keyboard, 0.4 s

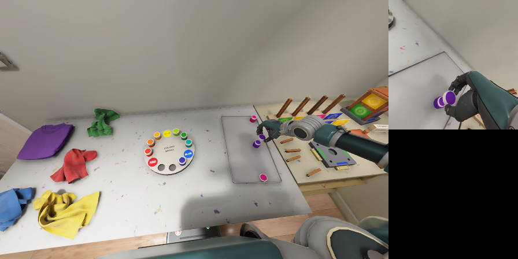R 349 548 375, 0 100 1, -27 0 96, 29, tips 15 24 124, 24 69 125, 6 68 125, -10 42 56, -22 42 51. Base. Camera 654, 0 79 61, 100 0 0

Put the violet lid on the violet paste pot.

> d4 w3 x15 thumb 1 3 -1 index 0 -1 0 middle 0 -1 0
